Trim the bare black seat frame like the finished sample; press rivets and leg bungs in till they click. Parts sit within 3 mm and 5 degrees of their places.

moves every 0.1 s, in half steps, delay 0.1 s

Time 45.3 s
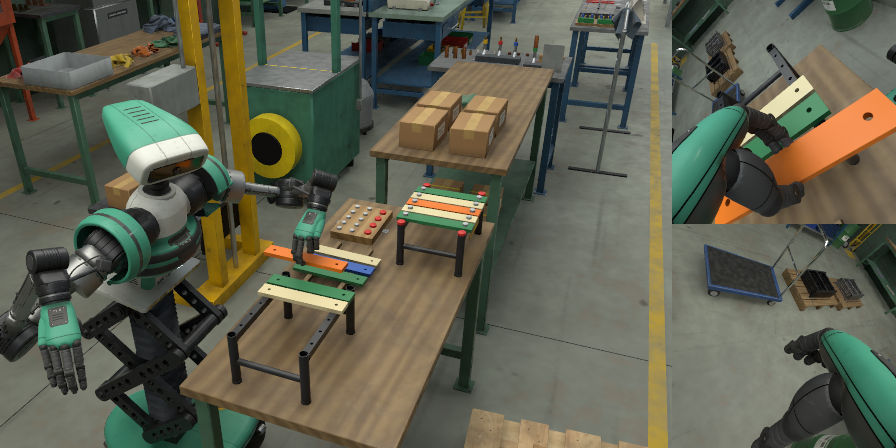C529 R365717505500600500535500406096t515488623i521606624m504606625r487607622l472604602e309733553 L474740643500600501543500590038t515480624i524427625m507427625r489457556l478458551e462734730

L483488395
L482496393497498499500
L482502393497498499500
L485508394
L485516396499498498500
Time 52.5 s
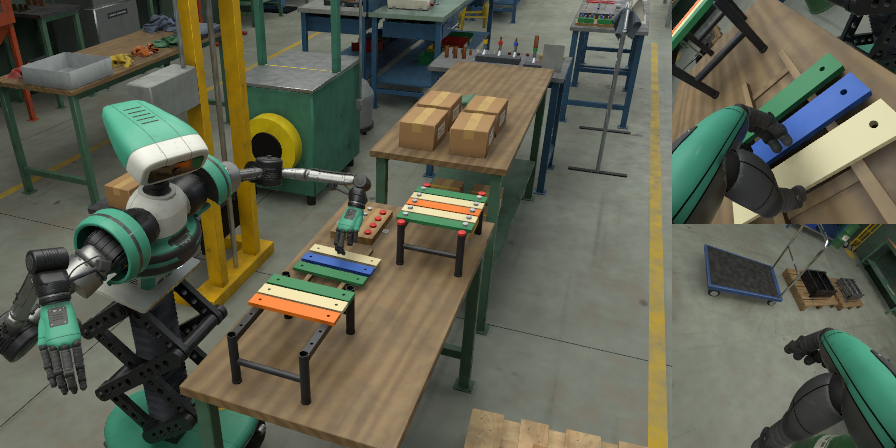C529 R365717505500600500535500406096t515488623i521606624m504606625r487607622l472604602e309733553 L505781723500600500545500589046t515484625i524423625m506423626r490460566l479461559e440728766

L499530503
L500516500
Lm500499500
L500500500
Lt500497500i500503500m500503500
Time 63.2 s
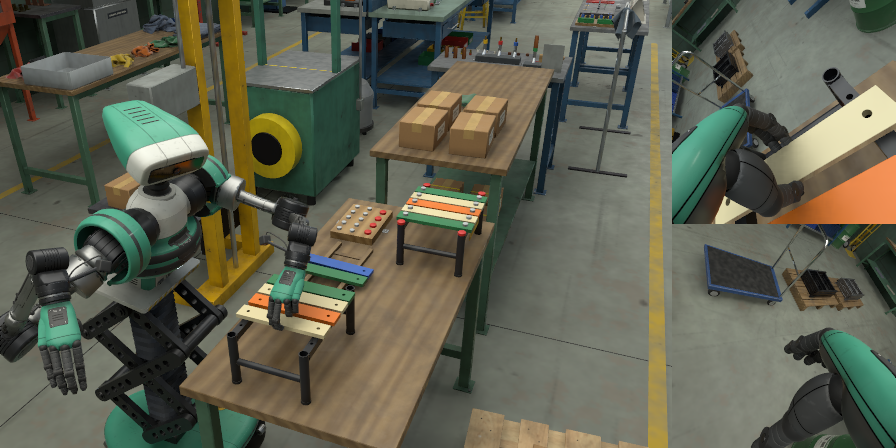C529 R365717505500600500535500406096t515488623i521606624m504606625r487607622l472604602e309733553 L462752587500600498540501592038t515479624i524426625m507426625r490457556l478459551e463730687

L500502500t500501500i500499500m500499500
L499500498t500501500
Lt500501500i500498500m500498500
Lt500501500i500498500m500498500
L500498500502500499500t500505500i500495500m500495500r500501501l500501501
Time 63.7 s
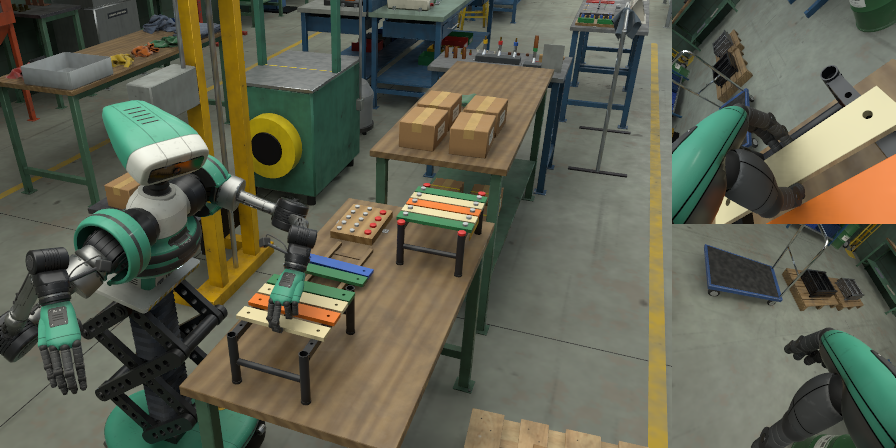C529 R365717505500600500535500406096t515488623i521606624m504606625r487607622l472604602e309733553 L462753587500600498540501592043t515482624i524424625m507423625r490457556l478459551e462730687

L499496496514500495500i500497500m500496500r500501502l501502503
L498494494525500490500t500503500i500499500m500499500r500502506l501502505
L496492491530500487500t501500500i500501500m500502500r500501504l500501503
L497492495531500488500t500499500r500501507l500500502
L501494504519500492500r500501505l500500502
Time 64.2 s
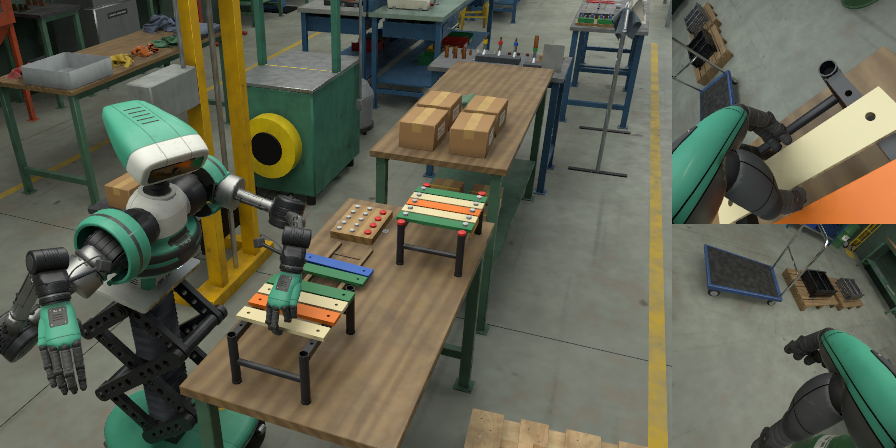C529 R365717505500600500535500406096t515488623i521606624m504606625r487607622l472604602e309733553 L462751586508598520539479590049t515485624i524421625m507422625r490459562l478461555e460721677

L505496514t500499500
L508500519
L507500517500500500500r500500501l500500502
L504500509
hold
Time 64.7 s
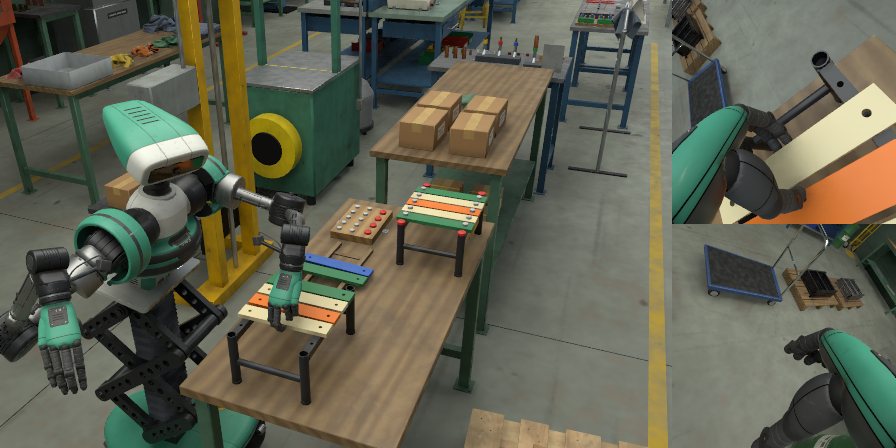C529 R365717505500600500535500406096t515488623i521606624m504606625r487607622l472604602e309733553 L464751590510597522539476589048t515485624i524421625m507422625r490460566l478461558e461721679

Ll501500501
hold
L500496500
L499484498
L499470498t500501500i500499500m500498500
L502460511
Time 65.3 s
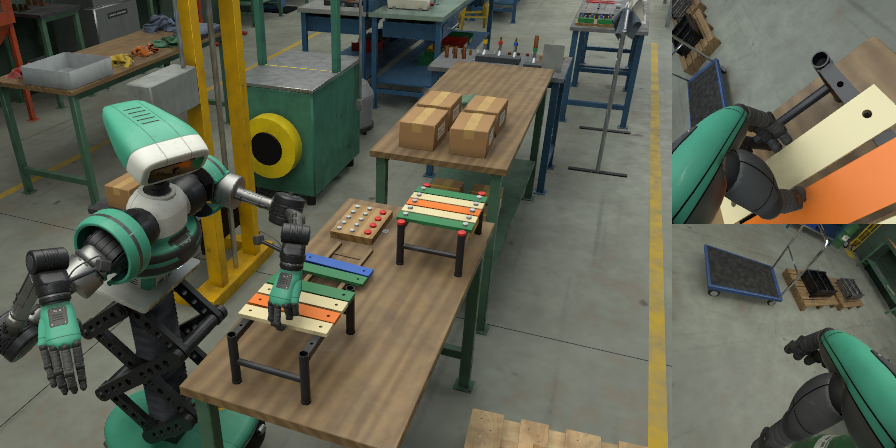C529 R365717505500600500535500406096t515488623i521606624m504606625r487607622l472604602e309733553 L463749590510597522539476589048t515485624i524421625m507422625r490460566l479461559e461719678

L507454527498500501500
L515458560497500502500t500501500e523490555
L524466588495500503500
L527478603495502503500
L527490606495502503500
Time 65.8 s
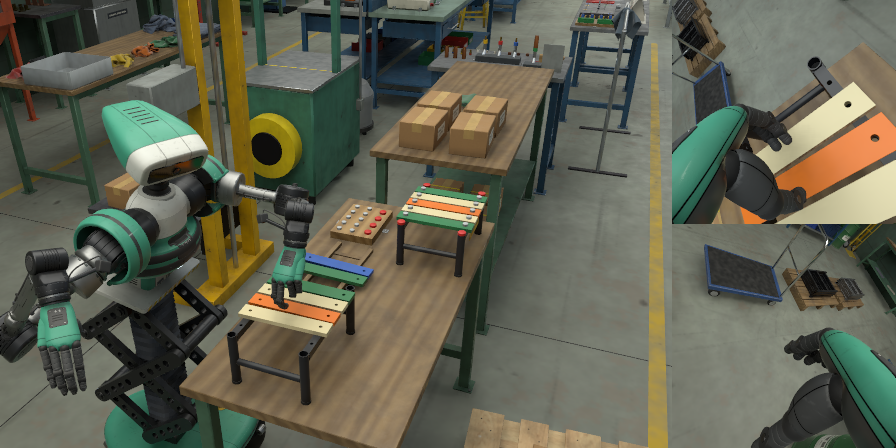C529 R365717505500600501535500406096t515488623i521606624m504606625r487607622l472604602e309733553 L467739604509598519539479590050t515486624i524421625m507420625r490460566l479461559e466719694

L529498606495500503500
L529500606495502503500
L528502607495502503500
L528504607e489512600
L528512607498502504500e482510597
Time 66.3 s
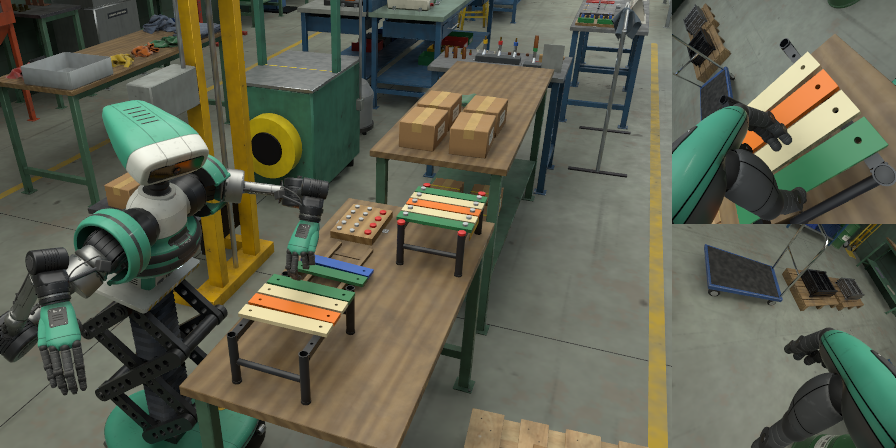C529 R365717505500600501535501406096t515488623i521606624m504606625r487607622l472604602e309733553 L475738632507599513541485590050t515486624i524421625m507420625r490460566l479461559e467724721

L527520603496502505500e474512596
L528532600493502505500
L526542598495502503500
L524552595495502503500
L524556591495500503500
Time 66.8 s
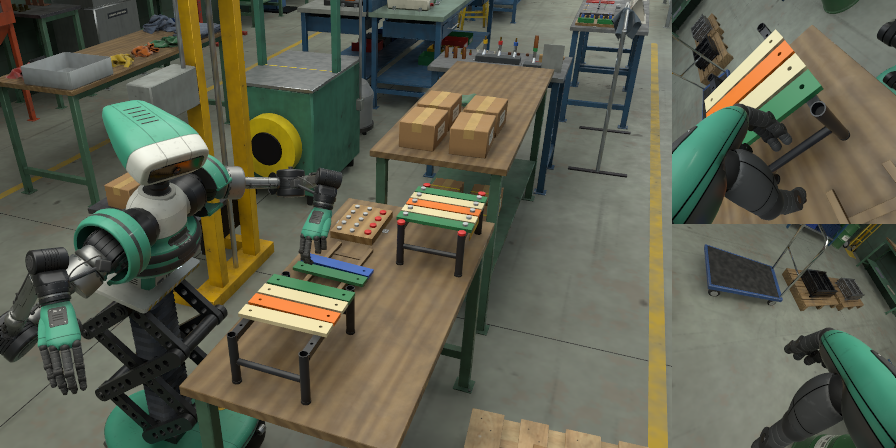C529 R365717505500600500535500406096t515488623i521606624m504606625r487607622l472604602e309733553 L482746660504600508543491590050t515486624i524421625m507420625r490460566l479461559e457728746

L524558588497500502500
L523558586497502502500
L523560586495502503500
L523562586495502503500
L522566577495500503500
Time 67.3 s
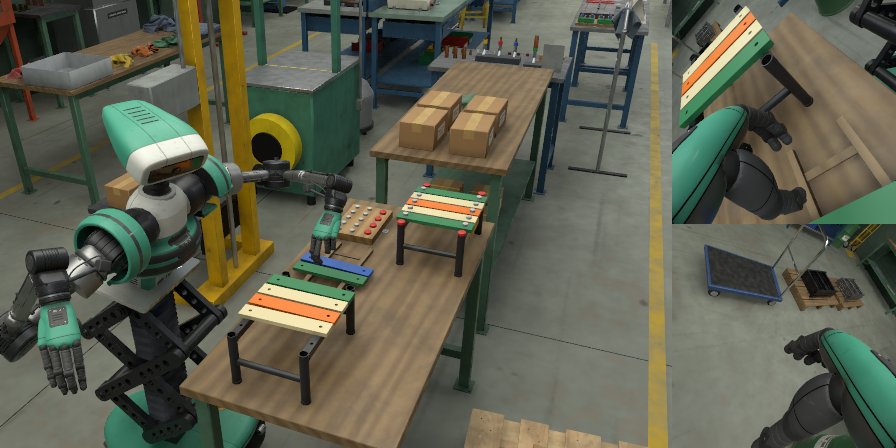C529 R365717505500600500535500406096t515488623i521606624m504606625r487607622l472604602e309733553 L488762683501600503544497590050t515486624i524421625m507420625r490460566l479461559e444726763

L519566567497500502500
L512562545
L506552523500500500500e495496506
L503530508e498498501
hold
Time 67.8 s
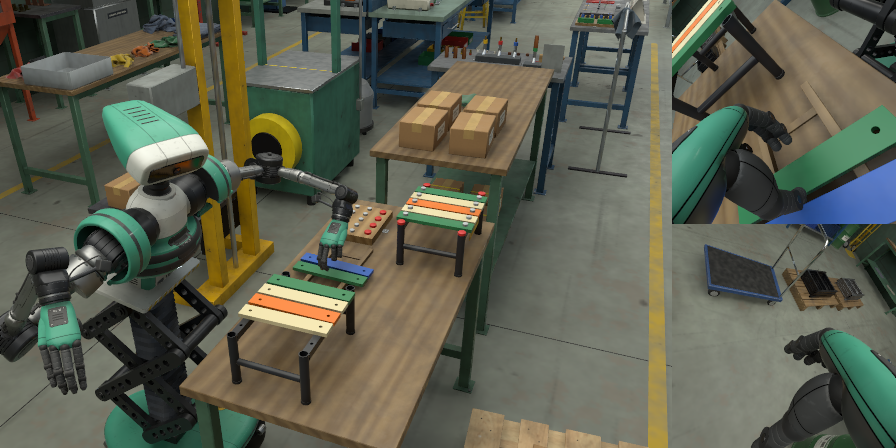C529 R365717505500600500535500406096t515488623i521606624m504606625r487607622l472604602e309733553 L492778696500600500544500590050t515486624i524421625m507420625r490460566l479461559e440725766

hold
L497500499
L497502499
L497514495
L494524492500498500500
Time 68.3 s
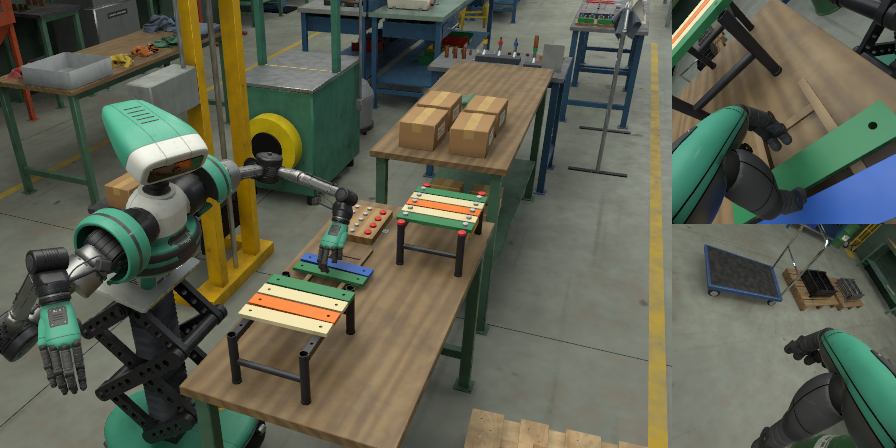C529 R365717505500600500535500406096t515488623i521606624m504606625r487607622l472604602e309733553 L492779696500600500544500590050t515486624i524421625m507420625r490460566l479461559e440725766

L495526493
L498522497
L499514503
L502504506
L503500508
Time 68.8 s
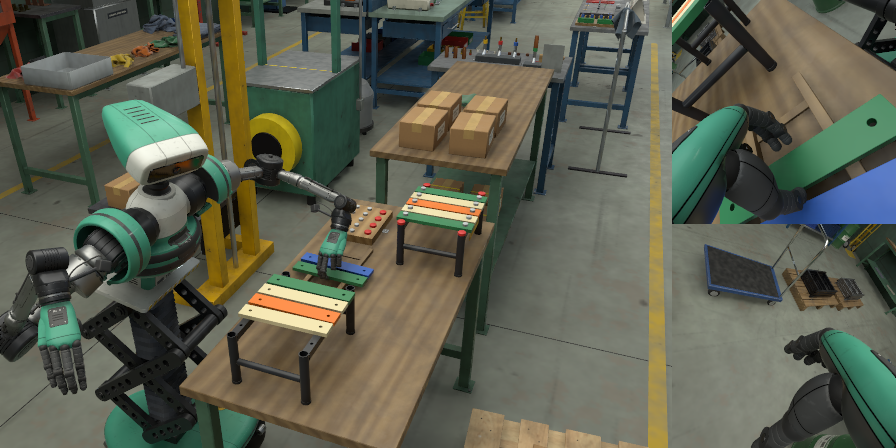C529 R365717505500600500535500406096t515488623i521606624m504606625r487607622l472604602e309733553 L491785695500600500543500590050t515486624i524421625m507420625r490460566l479461559e440726766

L505500507
L502500503
L499502498
L498506497
L498508497
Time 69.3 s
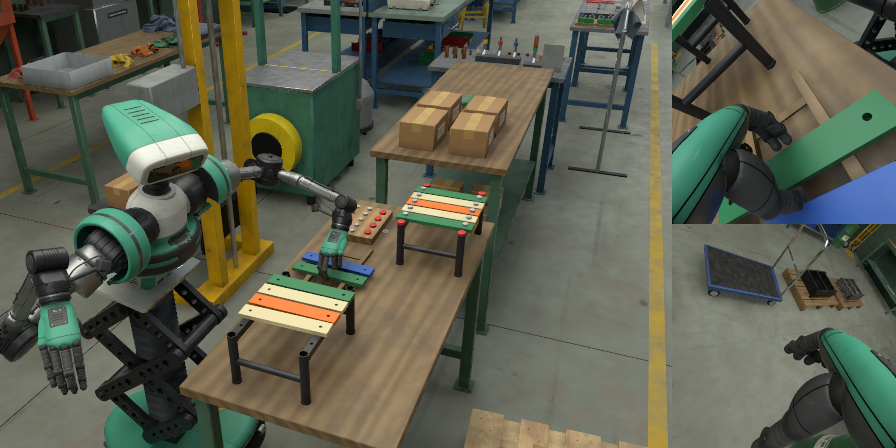C529 R365717505500600500535500406096t515488623i521606624m504606625r487607622l472604602e309733553 L491785696500600500543500590050t515486624i524421625m507420625r490460566l479461559e440727766

hold
L500502500
Lt500497500i500503500m500503500
Lt500495500i500505500m500505500
Li500505500m500505500
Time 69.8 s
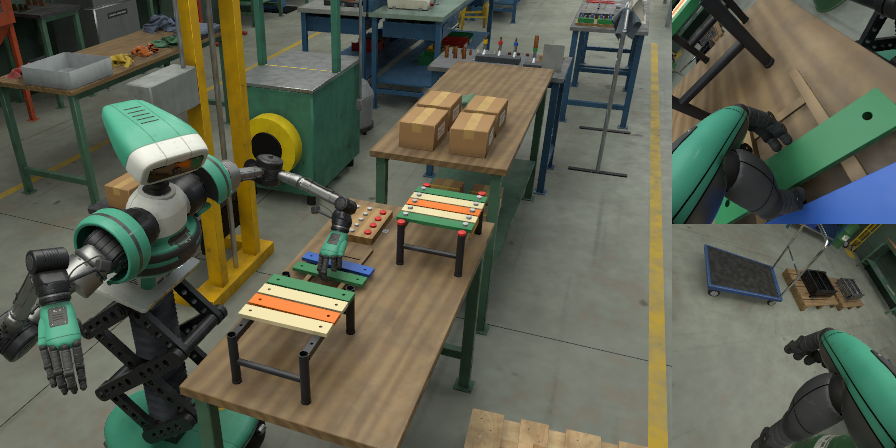C529 R365717505500600500535500406096t515488623i521606624m504606625r487607622l472604602e309733553 L491786696500600500543500590046t515484624i524423625m507423625r490460566l479461559e440727766

Lt500496500i500505500m500505500
Lt500501500i500505500m500505500
Lt500496499i499502499m500502499
Lt501484497i499506499m499506498r500500498l500500498
Lt502472494i499510498m499510497r500500497
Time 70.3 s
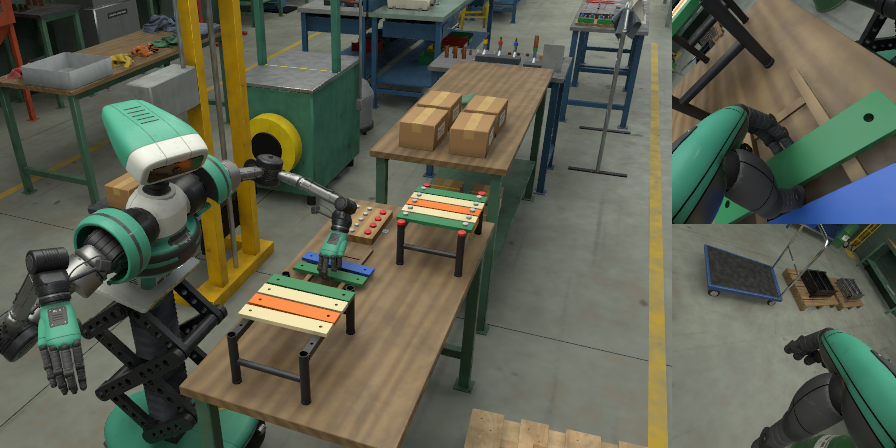C529 R365717505500600500535500406096t515488623i521606624m504606625r487607622l472604602e309733553 L491786696500600500543500590040t515482624i524427625m506426625r490460566l479461559e440727766

Lt503471492i499513497m499512496l501500497
Lt503471492i499516496m500514495r500500497
Lm500515495r500500497l501499498
Lt502472492r500500497l500500498
Lr500500497l500500498
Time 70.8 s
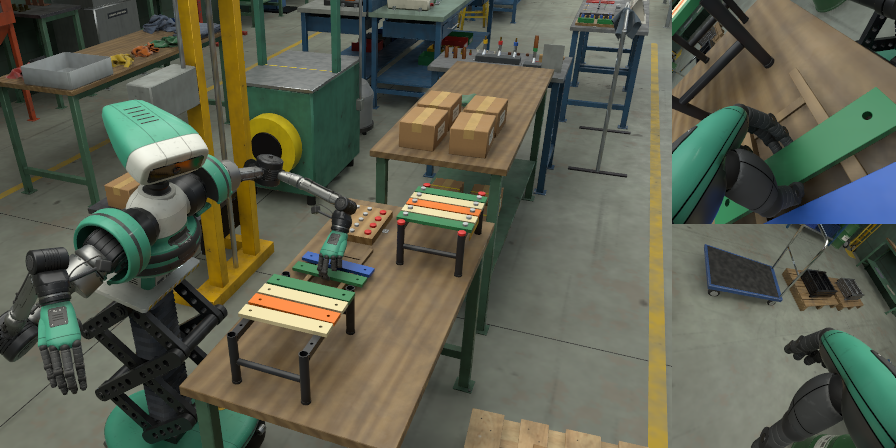C529 R365717505500600500535500406096t515488623i521606624m504606625r487607622l472604602e309733553 L491786696500600500543500590038t515480624i524427625m507427625r490460561l479460555e440727766

L500496500
L500484500i498515497r500499497l500499498
L499466498
L498440489
L492422478t503471492r499499498l500499499
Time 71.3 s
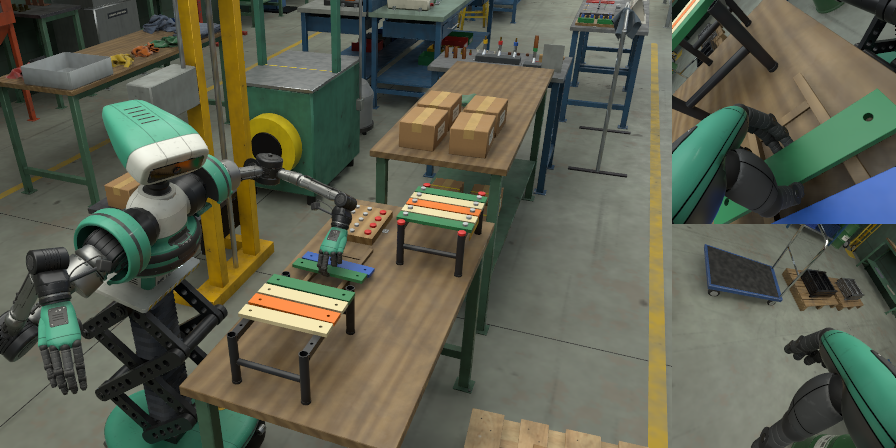C529 R365717505500600500535500406096t515488623i521606624m504606625r487607622l472604602e309733553 L491779695500600500543500590038t515480624i524427625m507427625r490459558l479460552e440725766

L487418456
L482424435500498500500
L479428424
L478428423r500498499l500499499
L477428424e541506457
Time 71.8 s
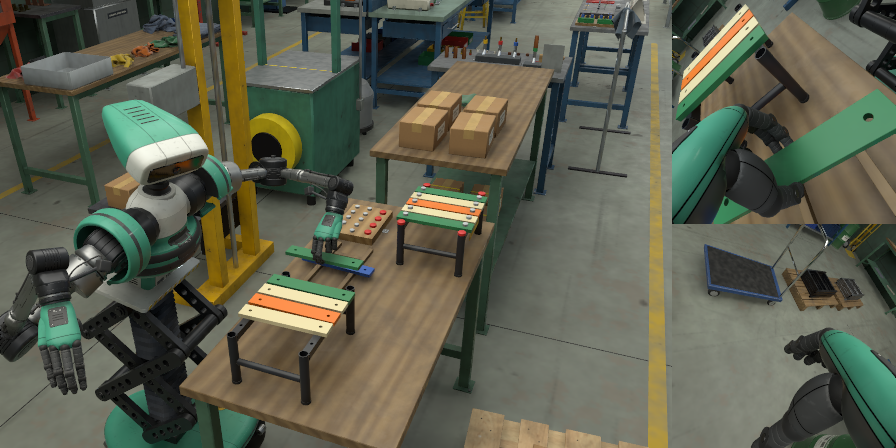C529 R365717505500600500535500406096t515488623i521606624m504606625r487607622l472604602e309733553 L486759678500600500542500591038t515480624i524427625m507427625r490458556l478458551e447727760

L477430424e542502452
L478436418e545504442
L476444412498498501500
L473460407
L472470403
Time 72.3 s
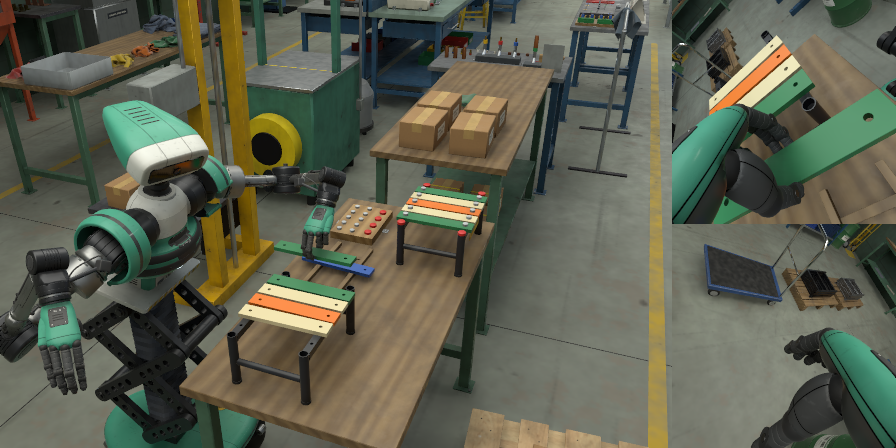C529 R365717505500600500535500406096t515488623i521606624m504606625r487607622l472604602e309733553 L480743655500600500542500591038t515480624i524427625m507427625r490457556l478458551e459728743

L471484398
L471492398
L471498398
L471498398499498498500
L471498398e512490419
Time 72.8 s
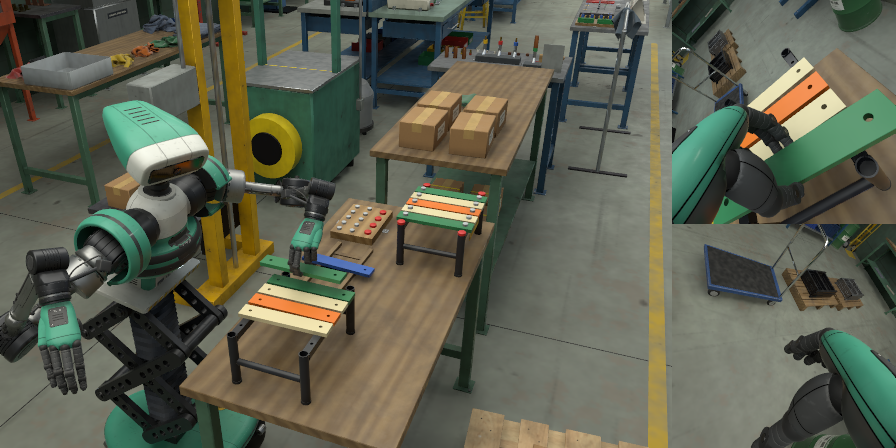C529 R365717505500600500535500406096t515488623i521606624m504606625r487607622l472604602e309733553 L472741627500600501541499591038t515480624i524427625m507427625r490457556l478458551e466729720

L471500398e508486417
L470500399e503488416
L471500398e498490412
L473500397497498499500e490486412
L473504397e484486414
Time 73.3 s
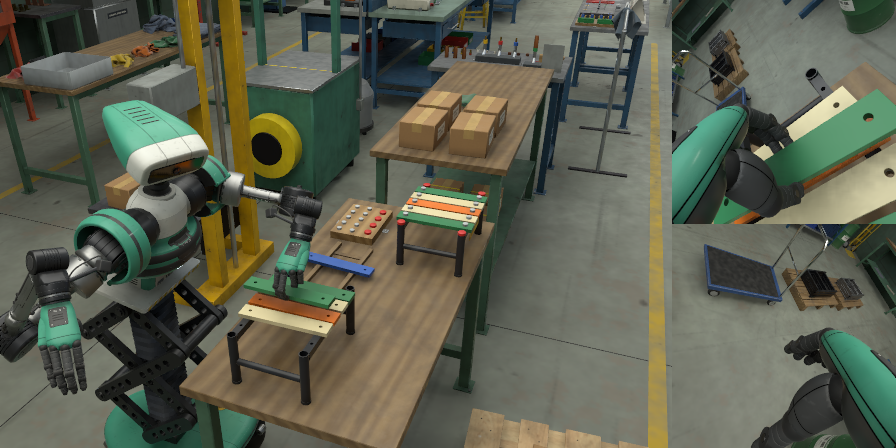C529 R365717505500600500535500406096t515488623i521606624m504606625r487607622l472604602e309733553 L464741599500600501540499591038t515480624i524427625m507427625r490457556l478458551e466725696

L471508398e479486413
L473516404e474488416
L480516422
L486514444
L492508471
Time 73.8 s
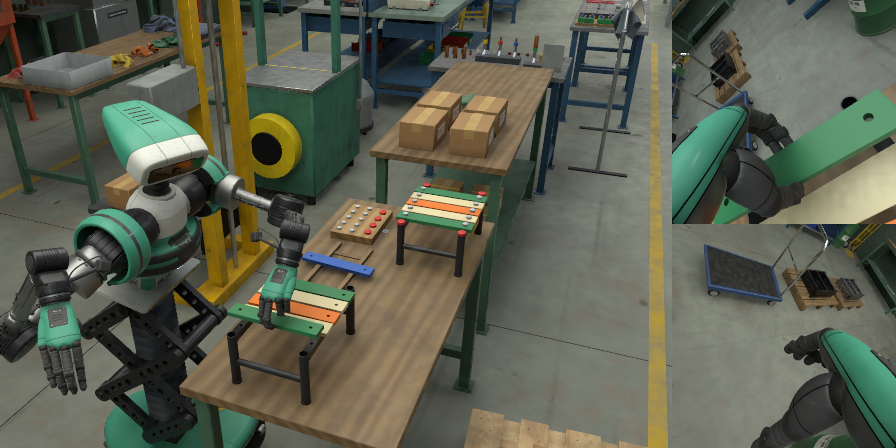C529 R365717505500600500535500406096t515488623i521606624m504606625r487607622l472604602e309733553 L457745576500600501540500592038t515480624i524427625m507427625r490457556l478458551e459721676

Lt504471491m499514496
hold
hold
L501512502501498502500
L501524504
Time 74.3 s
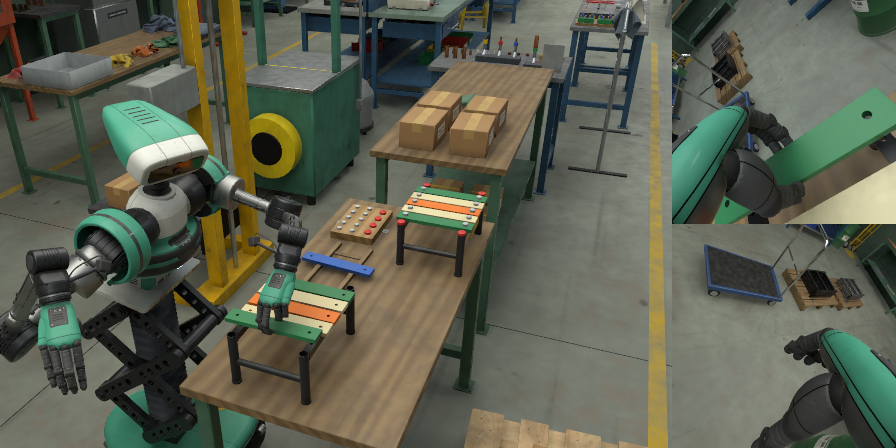C529 R365717505500600500535500406096t515488623i521606624m504606625r487607622l472604602e309733553 L457746575500600500540500592038t516480624i524427626m506427625r490457556l478458551e459722675

L501526504499498503500
L499520503
L500518500
L500518500t502478495i498512497m499511497
Lt501493499i499504499m500504499
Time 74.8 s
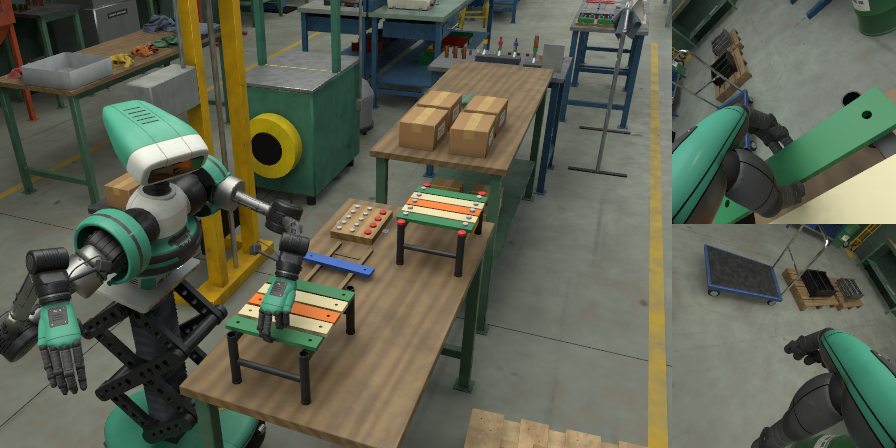C529 R365717505500600500535500406096t515488623i521606624m504606625r487607622l472604602e309733553 L457752575499600500539501592038t516480624i524427626m506427625r490457556l478458551e459726676

L500504500t500501500i500499500m500499500
L499504498t500501500i501499500
Lt500501500i501498500m500498500
Lt500501500i500497500m500497500
L500498500502500499500t500503500i500496500m500496500r500501501l500501501
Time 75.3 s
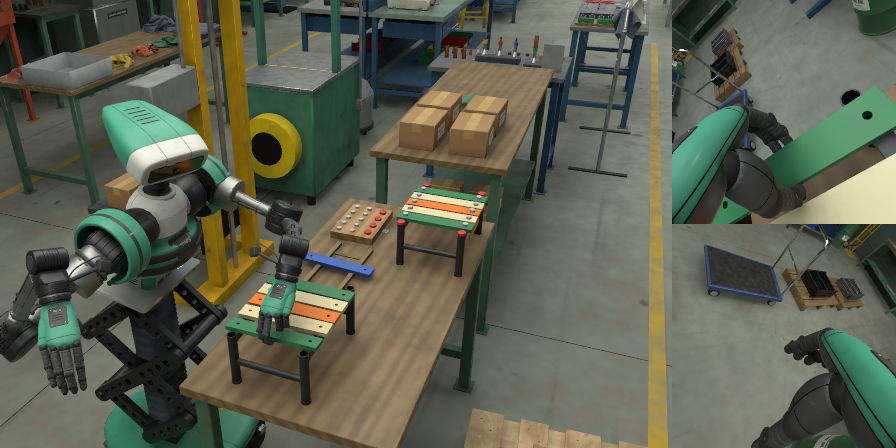C529 R365717505500600500535500406096t515488623i521606624m504606625r487607622l472604602e309733553 L457753575499600500539500592044t515483624i525424625m506424625r490457556l478458551e459726676

L498496497513500494500r500501502l501503503
L498494494524502489500t500501500i500499500m500499500r500502506l500501503e487448460
L496492491529502485500i499500500r500501504l501502505e480432453
L498492494527500486500r500501507l501501504e477438455
L501494504518500490500r500501505l500500502e488462479
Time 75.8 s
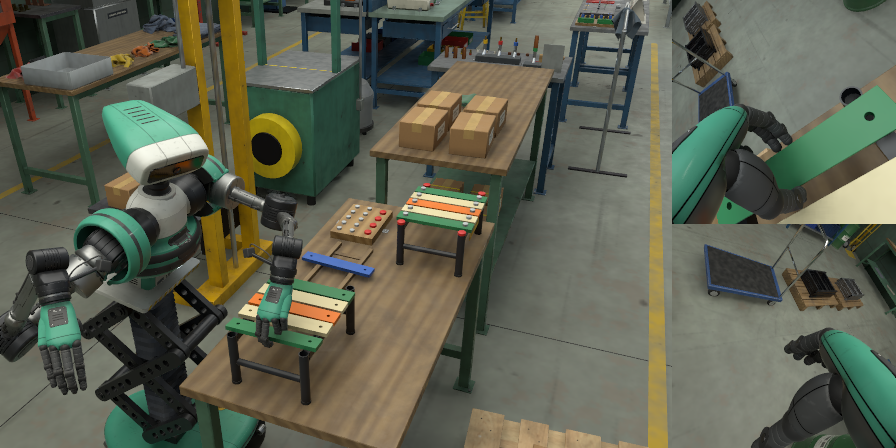C529 R365717505500600500535500406096t515488623i521606624m504606625r487607622l472604602e309733553 L457751574508598520539479590048t515485624i524422625m506422625r490459562l479461556e454714667

L506498515r500501503l500500502
L507498517r500500502l500500502e512492518
L507500514r500500501l501501503e511490516
Le506492508
L499498503
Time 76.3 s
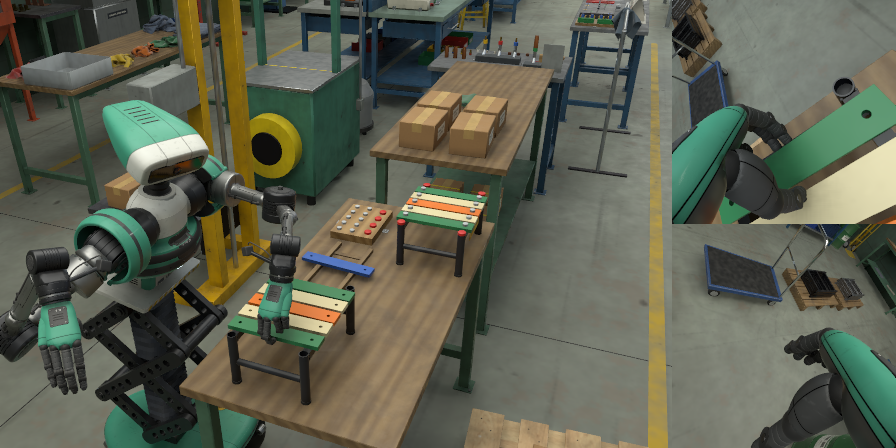C529 R365717505500600500535500406096t515488623i521606624m504606625r487607622l472604602e309733553 L458751578510597522538476589048t515485624i523422625m506422625r490460566l479461559e456711669

hold
hold
L499486498e498486497
L499472498e498470497
L499470498498500501500e499470503
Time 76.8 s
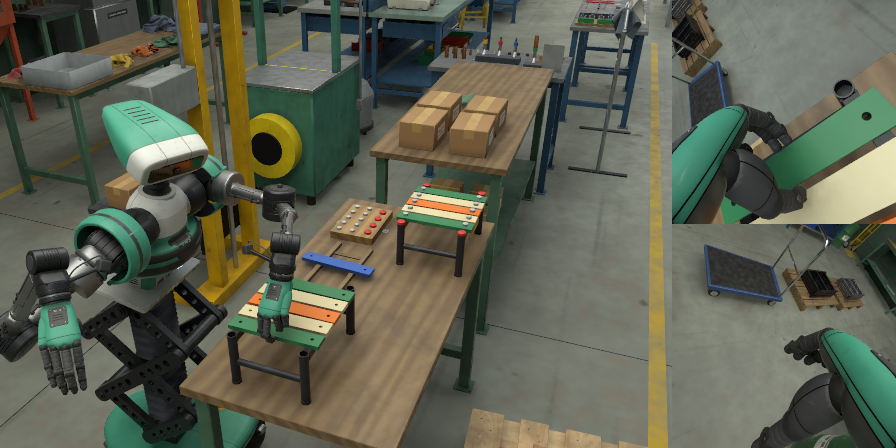C529 R365717505500600500535500406096t515488623i521606624m504606625r487607622l472604602e309733553 L458748577510597522538476589048t515485624i523422625m506422625r490460566l479461560e456707669

L500476500495500503500e504480509
L502474503486500507500e515488526
L503470508476500511500e527500542
L504468509472500512500
L503470508475500510500
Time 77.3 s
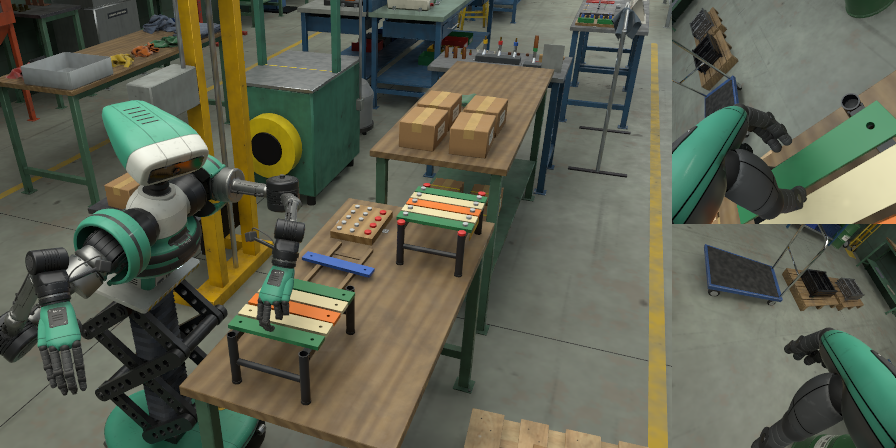C529 R365717505500600500535501406096t515488623i521606624m504606625r487607622l472604602e309733553 L458741578503600507539493592048t515485624i523422625m506422625r490460566l479461560e461706677

L501480504485500506500
hold
hold
hold
L500500500
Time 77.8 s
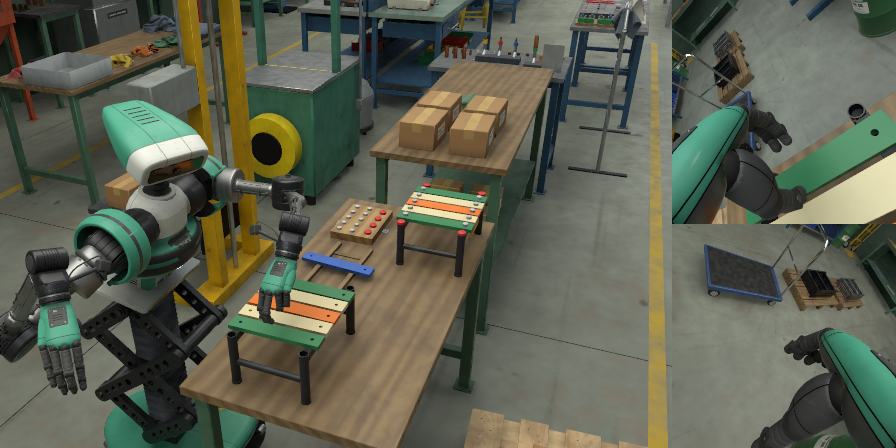C529 R365717505500600500535500406096t515488623i521606624m504606625r487607622l472604602e309733553 L458738578500600500539500592048t515485624i523422625m506422625r490460566l479461560e462707680

hold
hold
L499502498
hold
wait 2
B499502505
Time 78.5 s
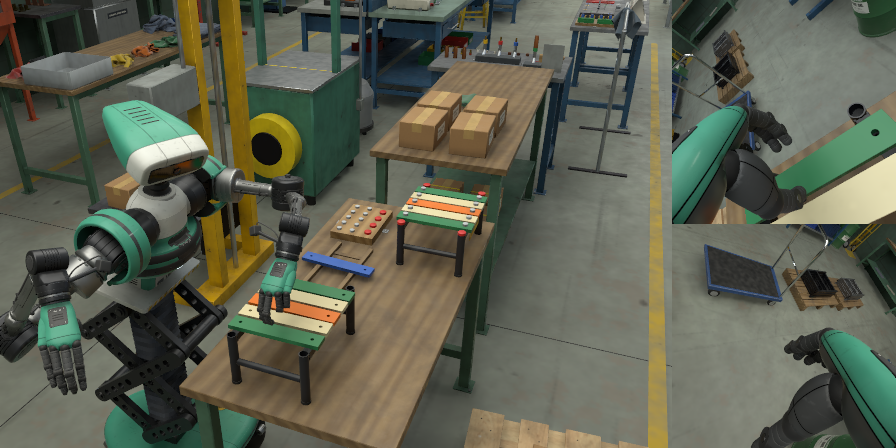C529 R365717505500600500535500406096t515488623i521606624m504606625r487607622l472604602e309733553 L458739578500600500539500592048t515485624i523422625m506422625r490460566l479461560e462707680

B496506520
B491511537
B488514549
B488515550
B490512541
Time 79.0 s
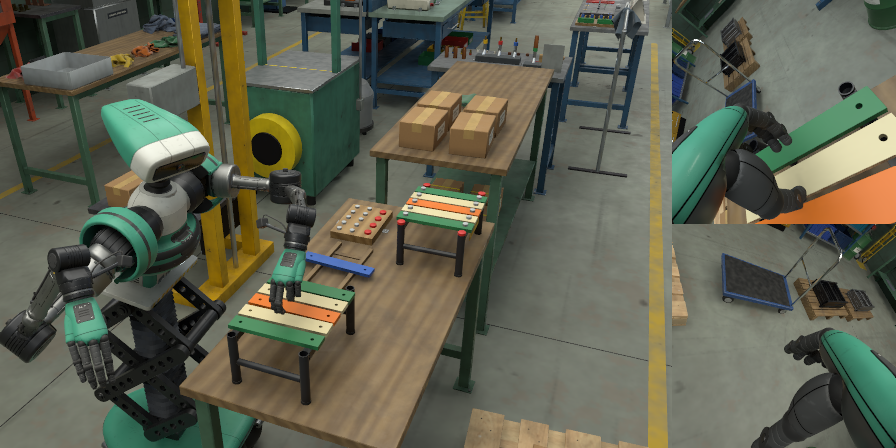C529 R382717513500600500546500411096t515488623i521606624m504606625r487607622l472604602e323733554 L466739596500600500528500596048t515485624i523422625m506422625r490460566l479461560e457707701

B494507523
hold
hold
hold
hold
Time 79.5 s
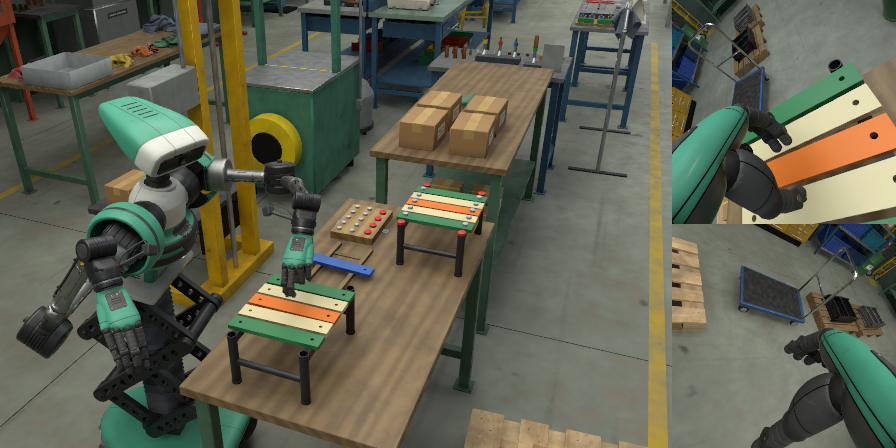C529 R390718517500600501551501414096t515488623i521606624m504606625r487607622l472604602e326733555 L469739605500600500523500597048t515485624i523422625m506422625r490460566l479461560e455707707

hold
hold
hold
hold
Lt500501500i500498500m500501499
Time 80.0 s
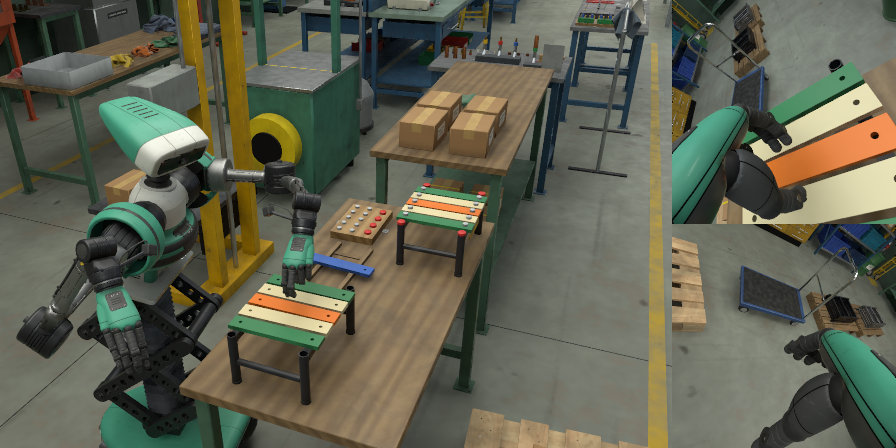C529 R390717518500600500551500414096t515488623i521606624m504606625r487607622l472604602e326733555 L469739606500600500523500597048t515485624i523422625m506422625r490460566l479461560e455707707

Lt499507501i498491501m499514493
Lt499517501i495481501m499529477
Lt500523499i494477499m500532459
Lt500520498i495483497m499520462
Li496491497m501507474
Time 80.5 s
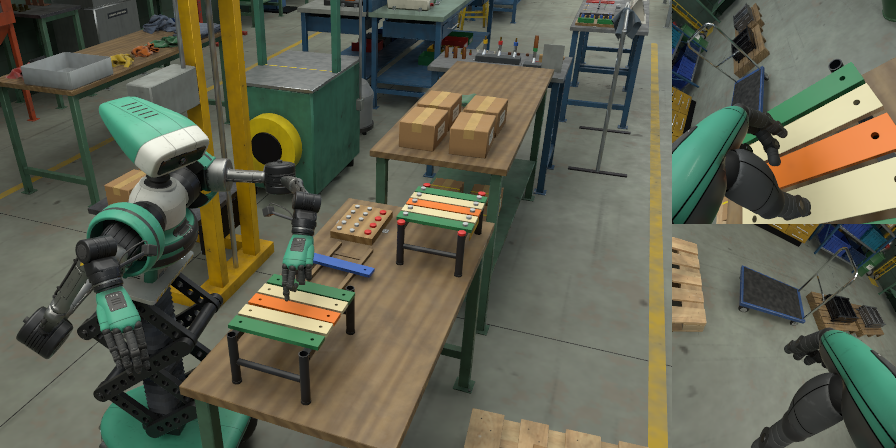C529 R390717518500600500551500414096t515488623i521606624m504606625r487607622l472604602e326733555 L469739606500600500523500597062t515504625i519400626m505454593r490460566l479461560e455707707

Li497497499m501500489
Lm501500495
hold
Lt501498501m500500499
R512500496 L505502521500498500500t501490501i500505501
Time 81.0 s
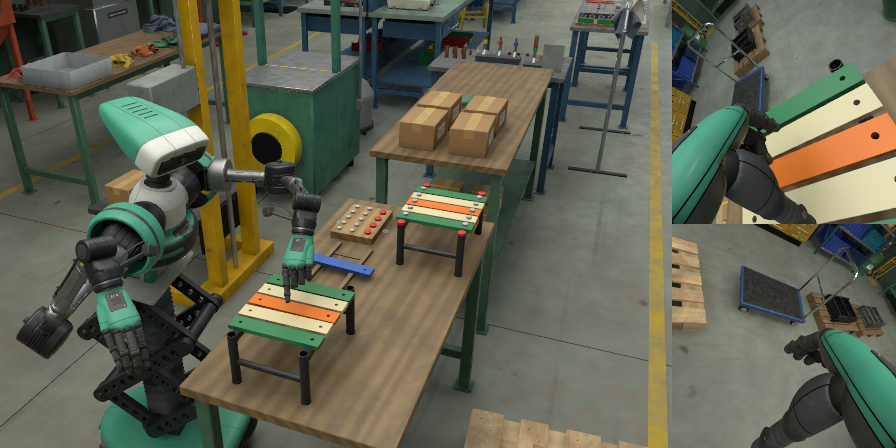C529 R390717518500600500551500414096t515488623i521606624m504606625r487607622l472604602e326733555 L469739606500600500523500597071t515512623i515395624m507457575r490460566l479461560e455707707

R530500491e502476492 L512508553500492500500t500485501i500511502
R521498495e491478497 L520514581500488500500i500512501
R486496505e481498508 L523520596500486500500i500513494
R471498508e484508511 L523522603501484502500i500511490
Re490506507 L521520605501484502500i500512483
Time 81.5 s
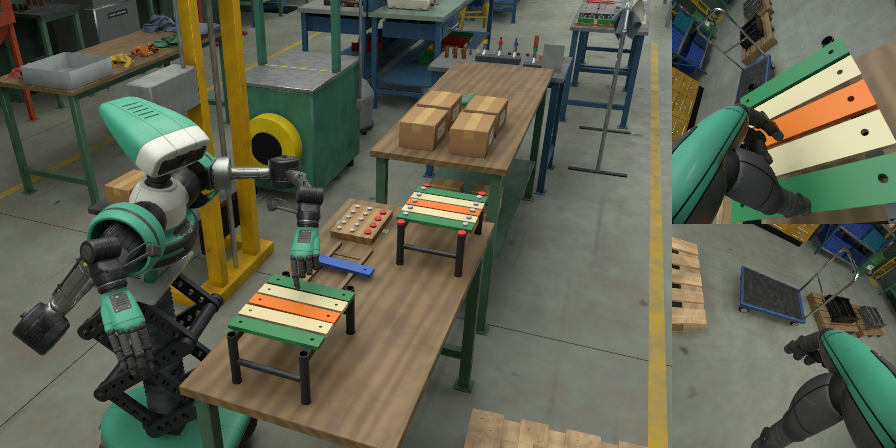C529 R391717517500600500551500414096t515488623i521606624m504606625r487607622l472604602e324731555 L474743627501600500512500599045t515496625i515414620m506456575r490460566l479461560e457711729

R496500501 L523520603500486500500t500496494i501511488
L524522602500486500500t501490486i502511493
L524522602501484502500t501489483i502510498
L524520602501484502500t501490487i501506499e467504586
L523520603501486502500t500491494i500504500
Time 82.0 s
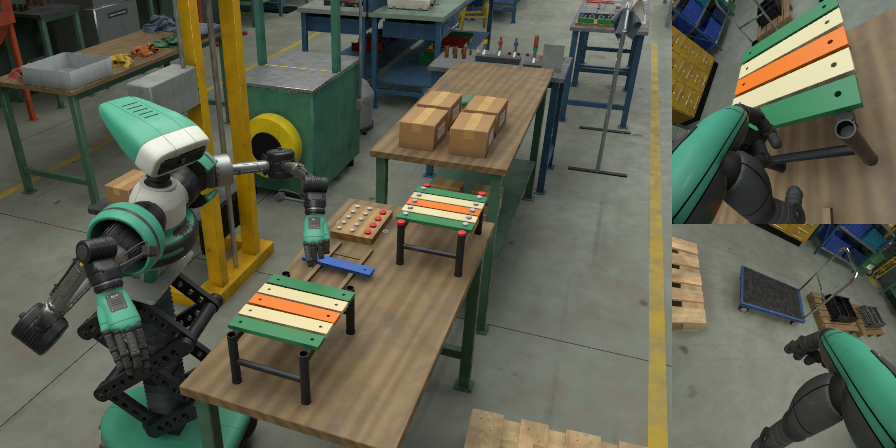C529 R390717517500600500551500414096t515488623i521606624m504606625r487607622l472604602e324731556 L481749655501600499497501600025t516484608i517431608m506456575r490460566l479461560e451714756

L523520603501486502500t501490498i500502500
L524520602501484502500t500500499i500503499m500500499
L524520602500484500500t500500499i501505498m500500497r500500497l500499498
L524522602502486499500t500499500i500500501m500500499r500500501l500499500e449496560
L524522602503486501500t500498500i500499501m500500501r500500501
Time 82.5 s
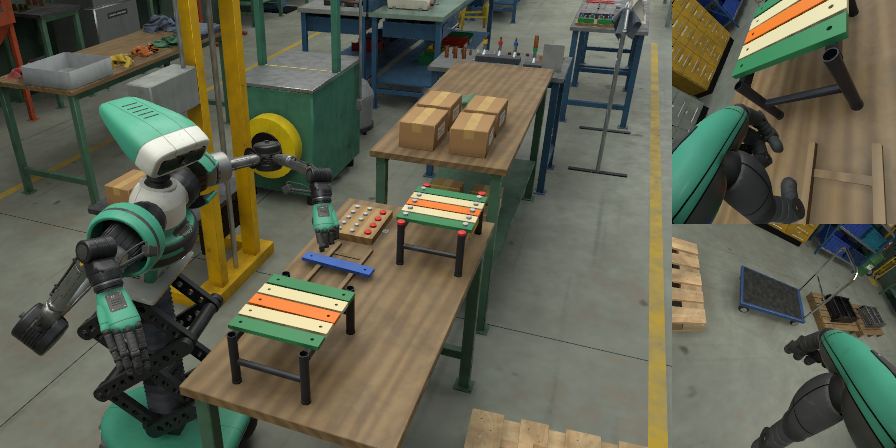C529 R390717517500600500551500414096t515488623i521606624m504606625r487607622l472604602e324731556 L487755683501600500483500599017t516478606i518435607m506457572r490460565l479461558e437716775

L524520602501484502500t501496500l500500501
L523522603501484502500t500499500i500501499m500500501r500500499
L524520602500484500500t501498500i500499500r500500499
L524520602500484500500t500499500r500500499
L525522604500486500500i500499500r500500501
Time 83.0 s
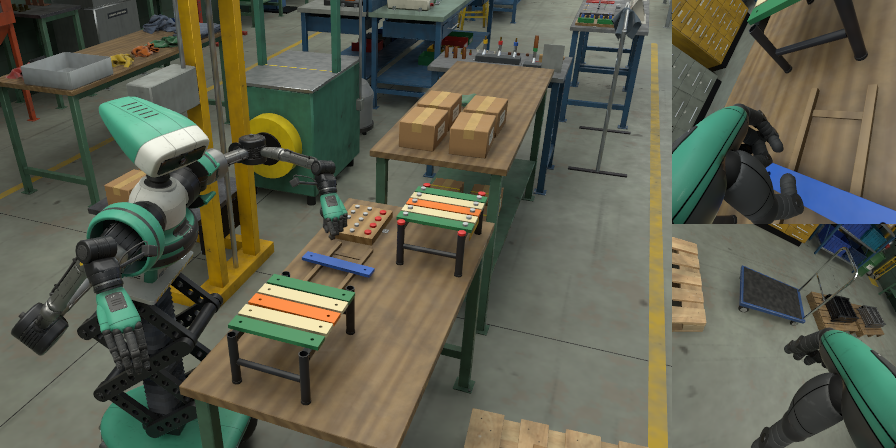C529 R390717517500600500551500414096t515488623i521606624m504606625r487607622l472604602e324731556 L494760712500600500468500595015t517474606i517433608m506457574r490460565l478461559e423715787

L523522603500486500500
L523520603501484502500
L524520602503484501500
L524520602502484499500
L524522602500484500500
